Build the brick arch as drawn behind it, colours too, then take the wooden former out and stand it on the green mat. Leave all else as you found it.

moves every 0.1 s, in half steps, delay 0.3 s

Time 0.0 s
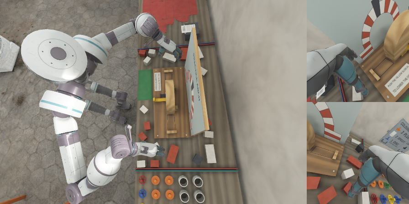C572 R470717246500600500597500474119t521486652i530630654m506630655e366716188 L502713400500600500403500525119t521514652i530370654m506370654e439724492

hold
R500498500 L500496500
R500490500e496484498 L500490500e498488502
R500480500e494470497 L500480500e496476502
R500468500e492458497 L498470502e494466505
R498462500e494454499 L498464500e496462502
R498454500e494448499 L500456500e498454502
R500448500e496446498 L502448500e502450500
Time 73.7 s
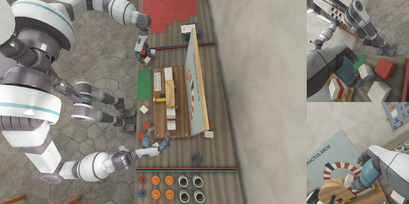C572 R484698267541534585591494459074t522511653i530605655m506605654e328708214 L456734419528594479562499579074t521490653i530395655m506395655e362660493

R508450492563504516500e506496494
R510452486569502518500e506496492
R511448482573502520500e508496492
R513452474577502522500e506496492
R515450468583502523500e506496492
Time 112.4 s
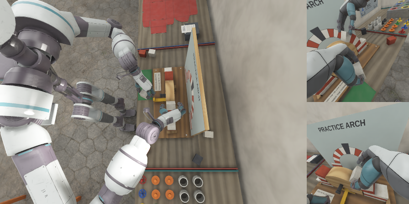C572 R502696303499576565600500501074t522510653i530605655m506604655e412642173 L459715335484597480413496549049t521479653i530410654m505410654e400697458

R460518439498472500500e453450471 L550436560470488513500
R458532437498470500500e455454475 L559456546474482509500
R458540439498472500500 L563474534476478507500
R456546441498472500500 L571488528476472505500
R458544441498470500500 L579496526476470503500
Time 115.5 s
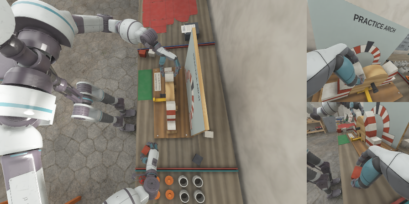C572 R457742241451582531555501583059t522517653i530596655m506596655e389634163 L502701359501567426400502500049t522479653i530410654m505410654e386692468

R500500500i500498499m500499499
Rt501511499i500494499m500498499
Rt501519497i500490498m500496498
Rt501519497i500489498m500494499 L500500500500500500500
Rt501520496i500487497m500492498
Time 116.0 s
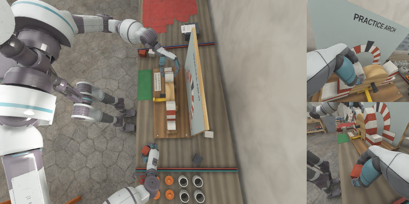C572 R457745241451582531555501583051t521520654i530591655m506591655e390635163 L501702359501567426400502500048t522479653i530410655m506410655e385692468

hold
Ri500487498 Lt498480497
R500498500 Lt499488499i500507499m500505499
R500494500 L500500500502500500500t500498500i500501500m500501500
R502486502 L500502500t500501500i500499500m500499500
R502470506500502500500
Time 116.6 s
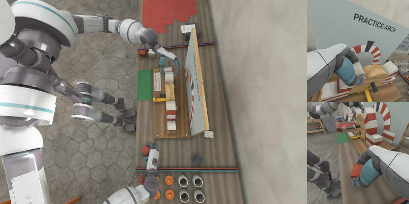C572 R457745241451582531555501583048t521522653i530591654m505591654e390636163 L501702359501567426400502500048t522479653i530410655m506410655e386692468

R504454516500504500500 L500502500502500500500i500499500m500499500
R509438534500508498500 Lt500501500i500499500m500499500
R516426552500514498500 L500498502t500504500i500496500m500496500
R522422567500520496500 L500496504498500500500t500507500i500491500m500491500
R526422579502522494500 L498486510t499508500i500489500m500488500
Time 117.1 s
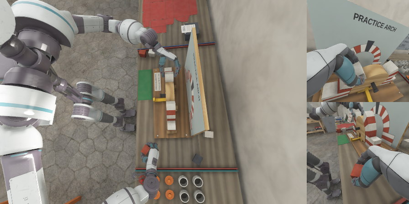C572 R458739242452582532556501583048t521522653i530591655m505591654e389633162 L501702359501568427400502500052t522481653i530408655m506409655e386692468

R527424583502524494500 L497474520498500500500i500491500
R527422581500524494500 L495464536t500502500
R525422581500522494500 L490462560
R523422583500522494500 L483470581t500499500
R521424585502522496500e522490503 L477480599500502500500
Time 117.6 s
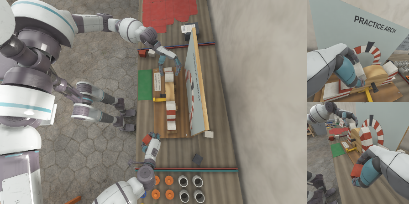C572 R464719262462584539571499571048t521522653i530591655m505591654e386627161 L501698362501567426400502500073t521490653i530396655m506396655e385688472

R523424583504524498500e530492507 L473490609
R531426581506524502500e540498511 L472496613506504500500
R538428577510526508500 L471500611512506500500
R544432575518528511500 L473506611518508501500
R548436571522530513500 L475512611522510501500
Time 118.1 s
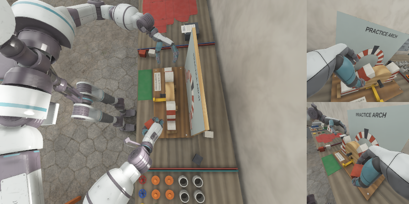C572 R471702281473585545582496557048t521522653i530591655m505591654e390625162 L497693382501568426400502501073t522489653i530395655m506396655e375673485

R552438568524530513500 L475514611528512499500
R554448566526530513500 L475516609532514497500
R558474556530530511500 L475520603536516497500e479422519
R559502544532532511500 L477522595540516497500e470488503
R561534528534532509500e521560521 L477526593544516495500e464524495
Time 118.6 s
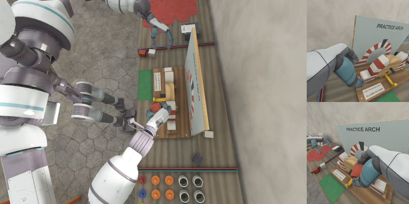C572 R482684301478575562594498535048t521522653i530591655m505591654e402628166 L490695411496579438400502508073t522489653i530395655m506396655e363645498

R557554518534530507500e511574524 L477526589542516495500e466518495
R542562511528524505500e499580522 L480522575536514495500
R528554503518516501500e489576518 L486516554528510495500
R514542498508510500500e486552510 L493510530516506497500
R504526496t503520497e490528506
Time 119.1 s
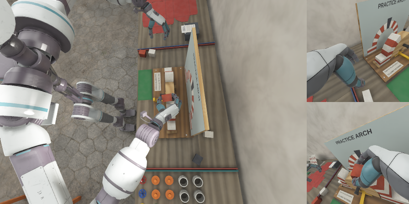C572 R498685312492554584600500509048t521522653i530591655m505591654e411640172 L483701437493595469403501523073t522489653i530395655m506395655e356639500

Re494510502 L500498502
hold
hold
hold
hold
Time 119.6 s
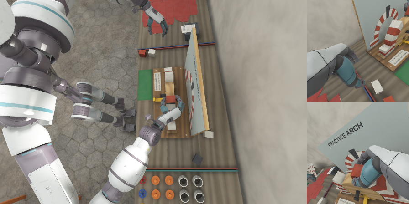C572 R502694313498547588600500502049t521522653i530591655m505591654e409651174 L482703445494598481404499528073t522489653i530395655m506395655e353640500

R500504498
R500506498
R500510498
R500512498
R500510498500502500500
R500508498
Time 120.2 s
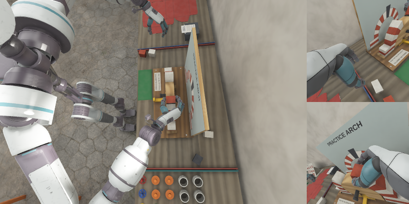C572 R502695313498547588600500502049t521522653i530591655m505591654e409651174 L482703445494598481404499528073t522489653i530395655m506395655e353640500

R500504498
hold
hold
hold
R500500500498500500500t501510499i499493499m500496500 L486510494506498496500t500497500i500503500m500503500
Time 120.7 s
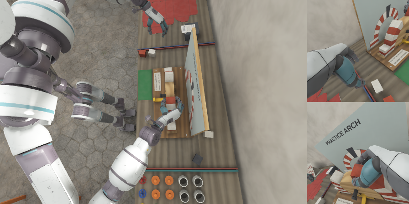C572 R502697312499547588600500501049t521522653i530591655m505591654e408653175 L482703445494598481404499528073t522489653i530395655m506395655e353640500

R500500500496500500500t499500500i500499500m500500501 L468522491512498490500i500502500m500501500
Rt500499500i500501500m500501500 L442538486517496483500t500491500i500505500m500503500
L423546484521494479500t500498500i500502500m500501500
Ri500501500m500501499 L411556479525492477500t500496500i500504500m500503500
Rt500499500i500501500m500502500 L407558477527492477500t500503500i500499500m500500499
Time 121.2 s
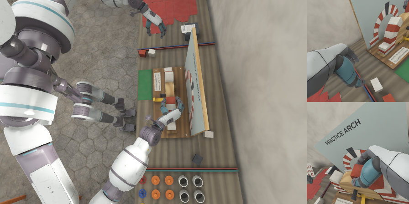C572 R502697312499548588600500501052t521519653i530591655m505592655e408652174 L476707444500599488404503526067t522485653i530398655m506397655e344648496

R500496498502500500500t500496500i500506500m500506500 L405558475529494477500
R500492494t500493500i500511500m500509500 L407560475529496477500m500499500
R499482480t500491500i500512500m500510500 L415560479527498479500
R499474466t500495500i500507500 L429558482523498483500
R498474444496500500500 L452548487518498487500
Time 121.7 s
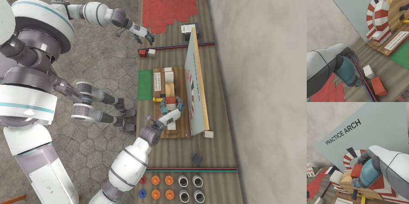C572 R502696312499548588600500501059t521517653i530596655m505597655e408652174 L456720440519598509404516523066t522485653i530399655m506398654e317667481

R496484426492502500500 L472538493510500494500
R495500406486502498500 L488524498504500498500
R491514396484502499500 L498514500
R491520390482502499500 L502504500500500500500
R489524390482502499500 L500500500
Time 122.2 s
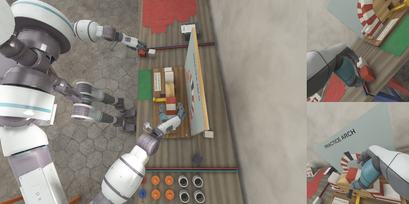C572 R501692299500551586600500500074t521511653i530605655m505605654e404641169 L442732437530592525406523525067t522486653i530398655m506398655e292678457

R493524392482502499500e455444481
R501526398484502500500
R521530413486504500500
R544534431490504500500
R573538454494504500500
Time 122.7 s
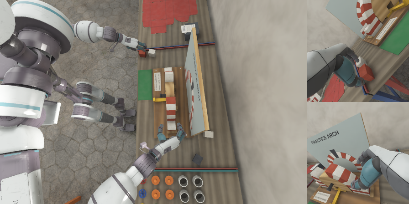C572 R499698271503563578600498498074t521511653i530605655m505605654e391623162 L442733437530592525406523525067t522486653i530398655m506398655e291679456

R595542467498506502500
R607544477500506502500
R609544477502508502500e571548532
R607544479502508500500e569552536
R607544479500508500500e565554538
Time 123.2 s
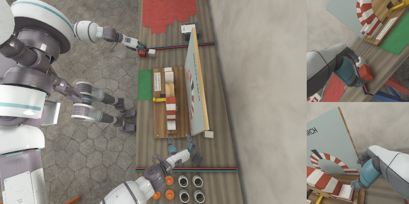C572 R514707257505567574600499494074t521511653i530605655m505605654e395625163 L442733437529592525406523525067t522486653i530398655m506398655e292679456

R606546483500508500500e569556544
R604546491498508500500
R596540513494506500500
R585542537488504500500
R572542560484504501500
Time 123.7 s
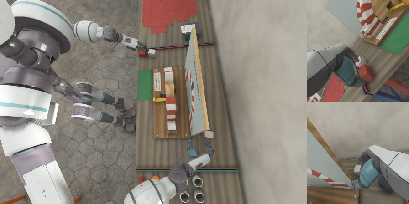C572 R541718252507566575599501489074t521511653i530605655m505605654e412639172 L442733437529592525406523525067t522486653i530398655m506398655e292679456

R556542566484502501500
R538538553486502500500
R523534531490502500500
R510520512
R502512502498500500500
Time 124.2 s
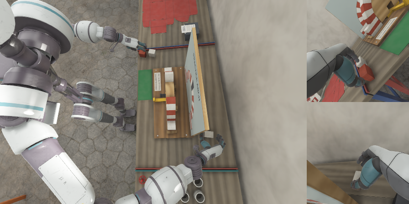C572 R560729263508573568599501487074t521511653i530605655m505605654e433642186 L442733437529592525406523525067t522486653i530398655m506398655e292679456

R500506498
hold
hold
hold
hold
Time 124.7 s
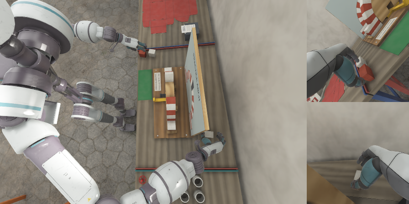C572 R562733265508575566599501487074t521511653i530605655m505605654e439641191 L442733437530592525406523525067t522486653i530398655m506398655e292679456

R500508500t500505500i500497500m500496500 L502508500
R500516500t500506500i500495500m500495500 L504516500
R498530500t500506500m500495500 L508526500
R500536500t500504500i500495500m500495500e502522510 L510532500
R500542500t500503500i500495500m500495500e502528512 L510538500
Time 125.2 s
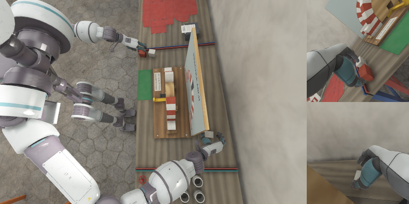C572 R562734265508575566599501487069t521513653i530604655m505603655e439641191 L442734437530592525406523525067t522486653i530398655m506398655e292679456

R502538500t500503500i500495500m500495500e498532512 L510536500
R500534498t500504500i500495500m500495500e494532510 L508528498
R500522500t500504500i500494500m500495500e496522508 L504520498
R500512500t500499500i500494500m500495500e498512504 L502510500
Ri500494500m501500500e498504500 L500506500
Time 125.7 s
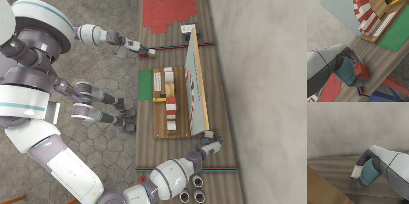C572 R562743265508575566599501487055t521519653i530596655m505595655e439649194 L445742437529592525406523525067t522486653i530398655m506398655e294683454

Rt500507499i500496499m500498499
R498502500t501516498i500494499m500497499
Rt501522496i499490497m500494498
Lt500496500i500503500m500504500
Rt501520497i499488498m500493499 L500502500t500495500i500505500m500505500
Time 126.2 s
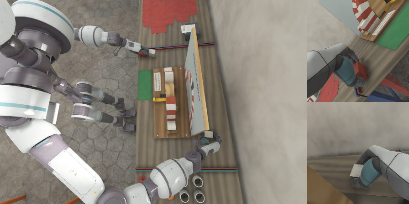C572 R562745265508575566599501487050t522520653i530590655m506591654e439652195 L445744437529592525406523525067t522486653i530398655m506398655e295685453

R502500500 L500504498t500495500i500505500m500505500
L500504498t500496500i500505500m500505500
Lt500496500i500505500m500501500
L500502500t500496500i500506500
Lt500501500i500501500m500501500
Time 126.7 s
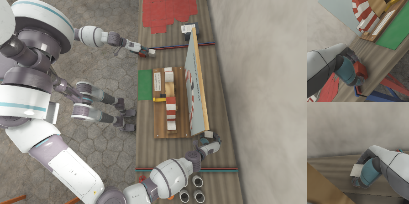C572 R561745265508575566599501487049t522522653i530590655m506591655e438652195 L445745436530592525406523525057t522481653i530403655m506403655e294685452

Lt500494499i500504499m500504499
Lt501486498i500509498m500506499
Lt502481497i500512498m500507499
R502496500
R500488500 L502496500t501481497i499513498m500508499
R498468498 L500484500
